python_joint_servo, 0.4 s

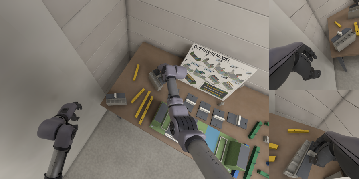R joints 33 -3 52 16 -52 -32, 644 -188 127, 0 0 -100, 89 46 0, 21, tips 15 29 124, 22 65 125, 5 65 125, -11 40 66, -27 37 59. L joints -25 20 128 10 -64 14, 350 331 207, 0 0 -100, -100 0 0, 40, tips 15 -19 124, 23 -74 125, 5 -74 125, -11 -40 66, -27 -37 59. Torso joints 698. Base. Head 0 69. Camera 216 0 935, 36 0 -93, 0 -100 0
right.servo_j([0.577, -0.060, 0.907, 0.274, -0.916, -0.565])
right.gripper.move(0.021)
right.move_thumb(0.015, 0.029, 0.124)
right.move_index(0.022, 0.065, 0.125)
right.move_middle(0.005, 0.065, 0.125)
right.move_ring(-0.011, 0.040, 0.066)
right.move_little(-0.027, 0.037, 0.059)
left.servo_j([-0.439, 0.352, 2.230, 0.179, -1.125, 0.237])
left.gripper.move(0.040)
left.move_thumb(0.015, -0.019, 0.124)
left.move_index(0.023, -0.074, 0.125)
left.move_middle(0.005, -0.074, 0.125)
left.move_ring(-0.011, -0.040, 0.066)
left.move_little(-0.027, -0.037, 0.059)
torso.move(0.698)
base.move(0.000, 0.000, 0.000)
head.move(-0.002, 1.200)

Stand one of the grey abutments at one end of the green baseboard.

right.servo_j([0.584, -0.059, 0.870, 0.282, -0.885, -0.576])
right.gripper.move(0.010)
right.move_thumb(0.015, 0.034, 0.124)
right.move_index(0.022, 0.058, 0.125)
right.move_middle(0.005, 0.058, 0.125)
left.move_middle(0.005, -0.075, 0.125)
left.move_little(-0.027, -0.037, 0.060)
head.move(-0.004, 1.200)
